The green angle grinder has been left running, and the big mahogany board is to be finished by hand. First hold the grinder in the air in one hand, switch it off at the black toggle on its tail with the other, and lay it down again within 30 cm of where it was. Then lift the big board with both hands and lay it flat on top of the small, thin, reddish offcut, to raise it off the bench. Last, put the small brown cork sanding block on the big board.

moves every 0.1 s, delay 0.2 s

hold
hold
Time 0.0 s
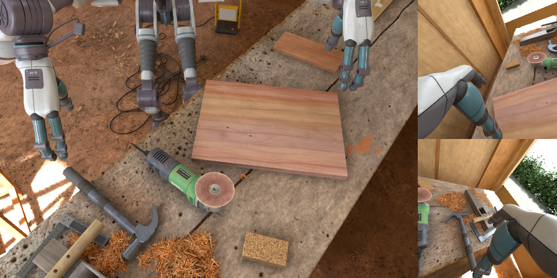C555 R418656368500600500509500400119t521486652i530630654m506630655e329659444 L583641406500600501493499600119t522514652i530370654m506370654e625656511

hold
L500500500
hold
R500500500
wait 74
Ri498500500m500488500
Ri495500500m500458491
Ri493500499m501433464
Ri494500499m503442446
Rm501470455
Rm500494477
Rm501499490
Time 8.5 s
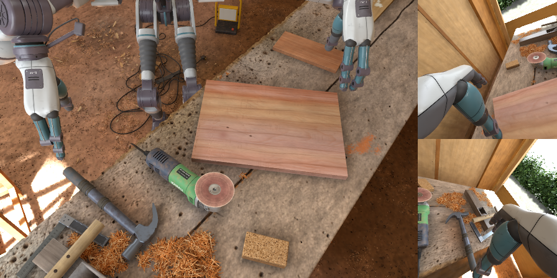C555 R418656368500600500509500400086t521486652i522629653m508556604e329659444 L583641406500600501493499600119t522514652i530370654m506370654e625656511

hold
hold
Rm500499499 L499500499
L496503496500501500500
L488507489500504501500e497501491
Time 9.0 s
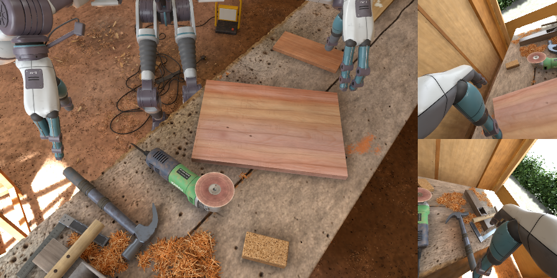C555 R418656368500600500509500400085t521486652i522629653m509555594e329659444 L582641406500600501493499600119t522514652i530370654m506370654e625656511

L479512480500506501500e495502484
L468517472500509502500e492502477
L458522466500511502500e489503471
L449525462500513502500e486503466
L440528460500514502500e484501463
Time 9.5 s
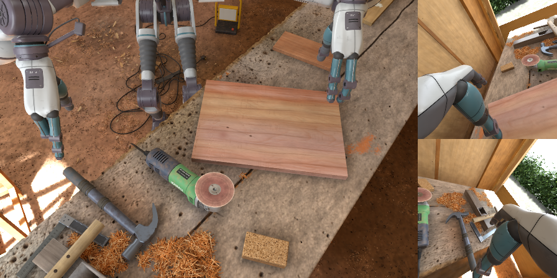C555 R418655368500600500509500400085t521486652i522629653m508554593e329659444 L571647397498600501503499600119t522514652i530370654m506370654e621657501

L432530460499516502500e480499459
L427531462499516502500e478498459
L424532466498516501500e475497458
L423533471498516501500e473495459
L425532475498515501500e474493464
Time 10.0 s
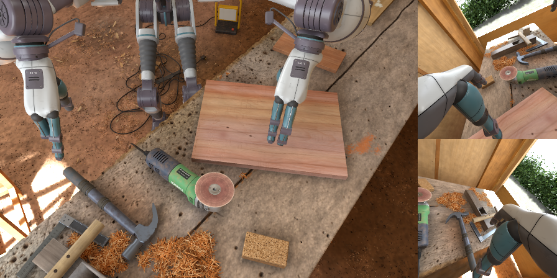C555 R418656368500600500509500400085t521486652i522629653m508554593e329659444 L537663376497600503530498595119t522514652i530370654m506370654e610656478

L430530480498514500500e473491466
L437528485498513499500e474492469
L446526489498511499500e476492474
L456522492498509500500e480491480
L466517495498507500500e485493485
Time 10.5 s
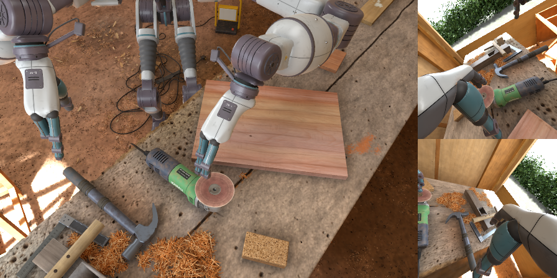C555 R417656368500600500509500400085t521486652i522629653m508554593e329659444 L498680364499600502556499583119t522514652i530370654m506370654e595652460

L477512498499505500500e490496490
L488507499e495498495
L496501499
hold
hold
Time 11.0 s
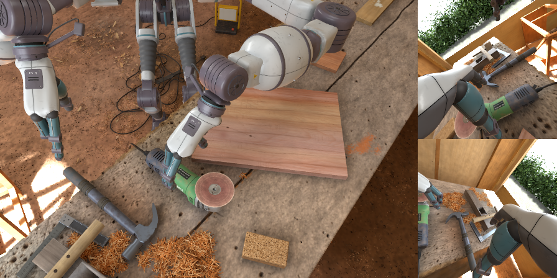C555 R417656368500600500509500400085t521486652i522629653m508554593e329659444 L487686363500600500562500579119t522514652i530370654m506370654e590649455

hold
hold
L500500500
hold
hold
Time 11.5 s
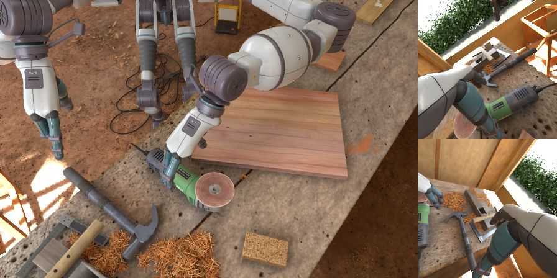C555 R417656368500600500509500400085t521486652i522629653m508554593e329659444 L487686363500600500562500579119t522514652i530370654m506370654e590649455

R501501502499502498500t500503501i500490502 L500506500500501500500t500497501i500503501m500503500
R503502504499504496500t500507501i500488502 L500514499t500496501i500505501m500505500
R506504506498507492500t500509501i500490501 L500526498500501500500t500495501m500505500
R509505509497509489500t500510500i500493500 L500535498500501500500t500496501i500505500m500505500
R511507511496511487500t500505500 L500540499500501500500t500494500i500505500m500505500e501516502
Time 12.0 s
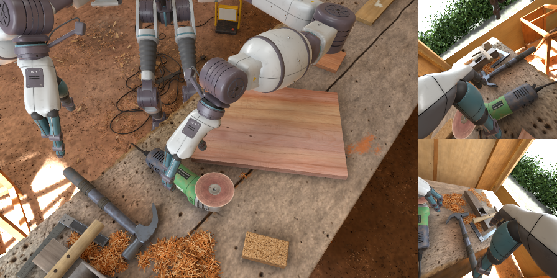C555 R419656369504600499504499400075t522491653i522619654m508554593e328661445 L487689363500600500563500578116t522510653i530375655m506374654e590652455

R512507512496512486500t500505500 L500538500i500504500m500505500
R512508513496512486500i500497500m500500499 L501531500t500496500i500504500m500505500
R512508513496512486500t500507501i500493501m500500498 L500525501t499496500i500504500m500505500
R512508512497512486500t500503500i499500500m500500499 L500514500t499495500i500504500m500505500
R512508512497512486500m500500501 L500508500i500504500m500505500
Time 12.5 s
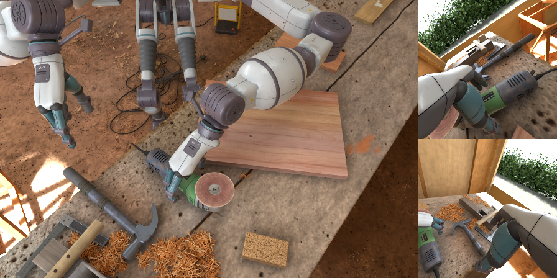C555 R426659375527595488482493402062t522501653i522612654m508554593e324669450 L487708362500600500563500577101t522503653i530382655m506381654e591661456

R512507513496512486500m500500501 Lt500496500i500504500m500505500
R513508513496512487500i500501500 L500501500t500496500i500504500m500505500
R513509513496512487500 L500500500t500496500i500504500m500505500
R513509512496512486500 Lt500496500i500504500m500505500
R512508512497511486500 Lt500496500i500504500m500505500
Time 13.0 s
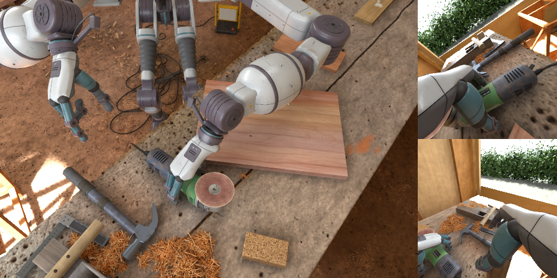C555 R433663381546585473459494409060t522503653i521613654m508554593e324678452 L487711362500600500563500577087t521496653i530388655m506389654e591662457

R512507511497510488500 Lt500496500i500504500m500505500
R509505509497508491500 Lt500496500i500504500m500505500
R506504505498505495500 Lt500496500i500504500m500505500
R503502502500503498500 Lt500496500i500504500m500505500
R501501501 Lt500496500i500505500m500505500
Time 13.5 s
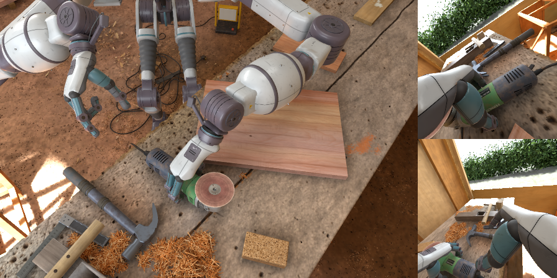C555 R439666386557571459442499419060t522503653i521613654m508554593e327686452 L487712362500600500563500577074t521490653i529395655m506397654e591662457

R500500500500500500500 Lt500496500i500505500m500505500
Lt500496500i500505500m500505500
Lt500496500i500505500m500501500
Lt500496500i500505500
Lt500496500i500505500m500499500
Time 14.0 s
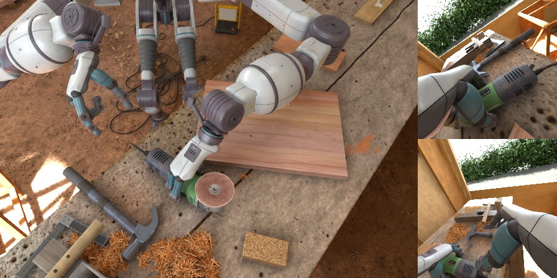C555 R440666386557571458441500420060t522503653i521613654m508554593e328686452 L487711362500600500563500577061t521484653i529403655m506403655e591662457

Lt500496500i501500500
Lt500496500i500499500
Lt500496500
Lt500496500
Lt500496500
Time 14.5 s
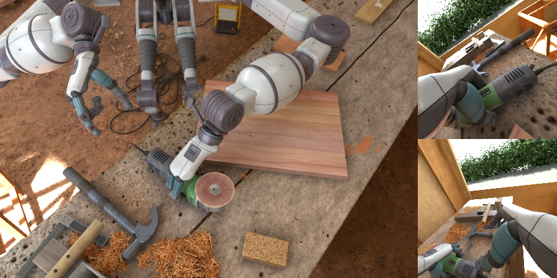C555 R440666386557571458441500419060t522503653i521613654m508554593e328686452 L487711362500600500563500577056t521479653i530403655m506402655e591662457

Lt500495499i500504499m500502499
Lt501484497i500513498m500507499
Lt502472493i500520496m500511497
Lt503469492i500522496m500511498
Lt503468492i500522496m500511498
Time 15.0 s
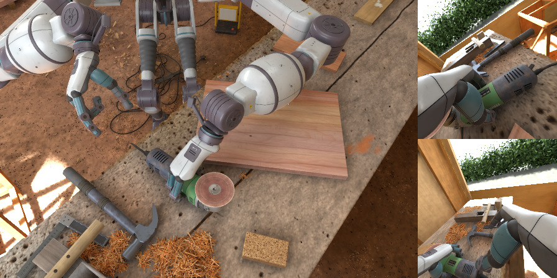C555 R440666386557571458441500419060t522503653i521613654m508554593e328686452 L487712362500600500563500577051t521475653i530404654m506404654e591662457

hold
hold
hold
hold
hold
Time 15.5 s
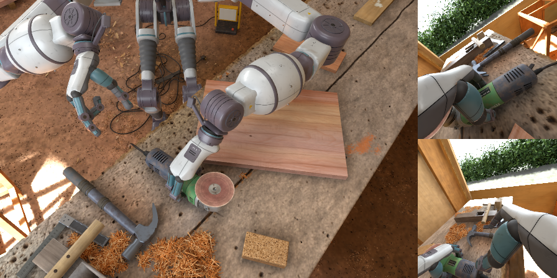C555 R440666386557571458441500419060t522503653i521613654m508554593e328686452 L487712362500600500563500577050t522475653i530405654m506405654e591662457

hold
hold
hold
L501498500
hold
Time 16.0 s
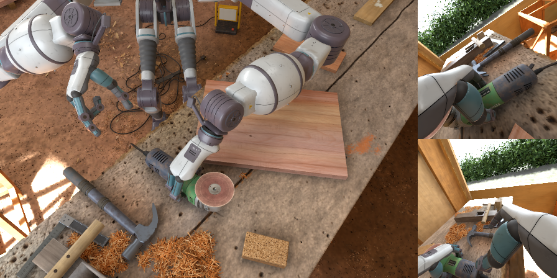C555 R440666386557571458441500419060t522503653i521613654m508554593e328686452 L487712362500600500563500577050t522475653i530405654m506405654e591662457

hold
L500498500
hold
hold
L500497500
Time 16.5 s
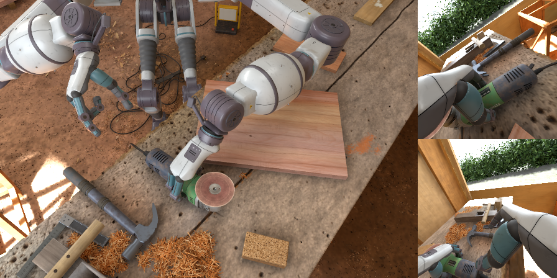C555 R440666386557571458441500419060t522503653i521613654m508554593e328686452 L487712362500600500563500577050t522475653i530405654m506405654e591662457

L500495500
L500490500
R501501500 L500484500
R502502500 L500475500e500487499
R503503499 L500469501499499500500e500483498
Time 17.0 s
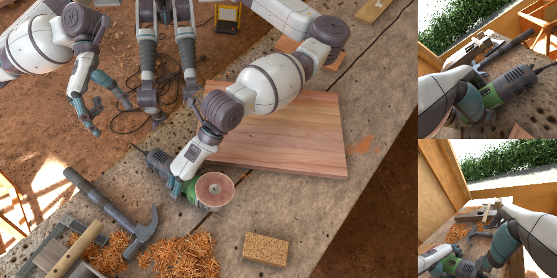C555 R440667385557571458441500419060t522503653i521613654m508554593e328686452 L487711362500600501563500577050t522475653i530405655m506404655e591661457

R504504499 L499462502499495500500e500483498
R506506498 L499464502500491500500e499484498
R506506497 L499466501500487500500e498483498
R505507497 L500472502500484500500e498484498
R505506497 L500474502500484500500e497485497
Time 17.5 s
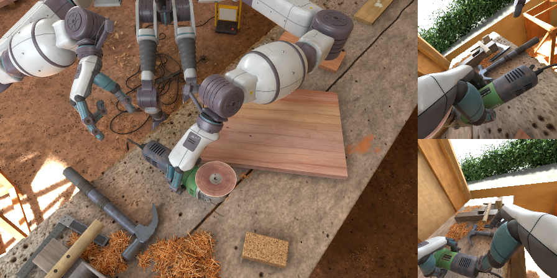C555 R443670384557571458441500419060t522503653i521613654m508554593e330688451 L487696362500600500553500584050t521475653i530405655m506404655e590654456

R505505498 L500476502500486500500e497486497
R504504499 L500480501500489500500e497489497
R502503500 L499485502500492500500e498492498
R501501500 L499489501e499494499
Le500497500
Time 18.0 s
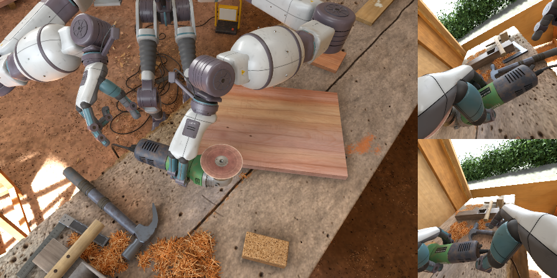C555 R445673382557571458441500419060t522503653i521613654m508554593e332690450 L487688362500600500533500594050t521475653i530405655m506405655e589648454

L500494501
hold
hold
hold
L500494502
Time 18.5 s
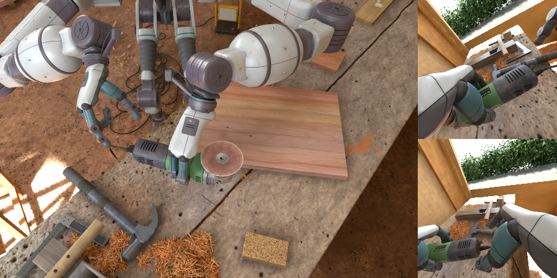C555 R445673382557571458441500419060t522503653i521613654m508554593e332690450 L487687362500600500532500595050t521475653i530405655m506405655e589648454

R500498503 L500494503
hold
hold
hold
hold
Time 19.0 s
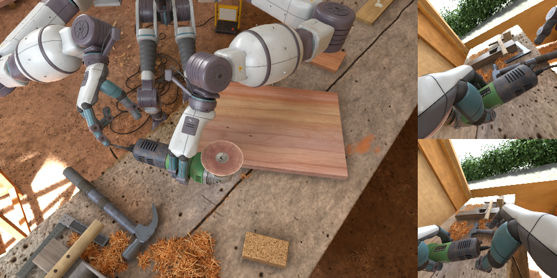C555 R445672382557571458441500419060t522503653i521613654m508554593e332690450 L487687363500600500532500595050t521475653i530405655m506405655e589648454

hold
R500499501t499501500i500499500 L499493501
R502502500t499504500i500496500
R505505499t500508500i500492500
R509510498500500499500t500510500i500490500
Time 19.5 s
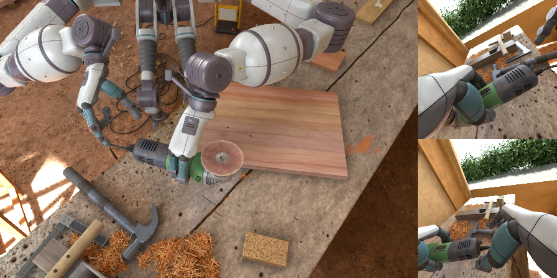C555 R445673382557571458441500419058t521504653i521612654m508554593e332690450 L487687363500600500532500595050t521475653i530405655m506405655e589648454

R512514497t500511500i500489500
R513516495499500499500t500511500i500490500
R512514495t500510500i501490500
R509511496t500509500i501489500
R507508497t500509500i501489500
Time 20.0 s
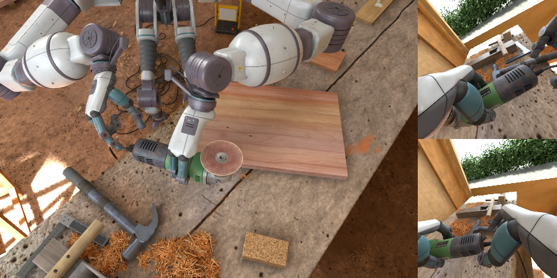C555 R451680380558570458441500419036t521519653i521597655m508554593e336695449 L487687363500600500532500595050t521475653i530405655m506405655e589648454

R505505498t500509500i500496500
R503502500t500509500i499503500
R501500501t501502499i501495499
Rt502512497i503480496m500500497
Rt503522493i505468491m500499496
